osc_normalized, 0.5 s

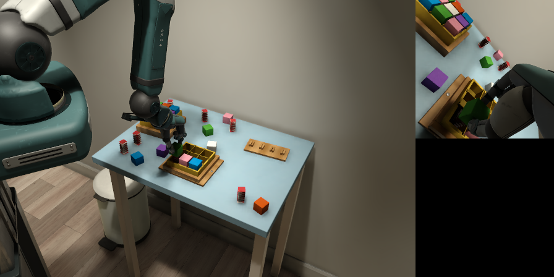R 401 176 90, 7 -9 -99, 83 56 1, 14, tips 15 26 124, 15 67 125, 7 43 68. Base. Camera 103 -634 743, 36 72 -59, 90 -44 2

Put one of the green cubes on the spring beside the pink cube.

[-0.005, -0.001, -0.148, 0.006, -0.002, -0.007, 1.00, 0.000, 0.000, 0.000, 0.000, 0.000, 0.000, 0.000, 0.000, 0.000, 0.000, 0.000, 0.000]
